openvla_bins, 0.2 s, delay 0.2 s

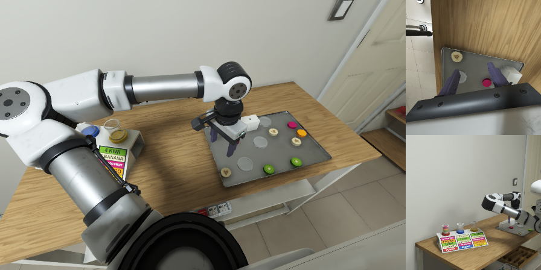R 60 33 509, -1 66 75, -63 -59 50, 64. Base. Head -15 49. Camera 506, 0 -66 -75

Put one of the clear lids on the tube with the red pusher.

152 142 139 128 128 128 148 128 128 128 128 128
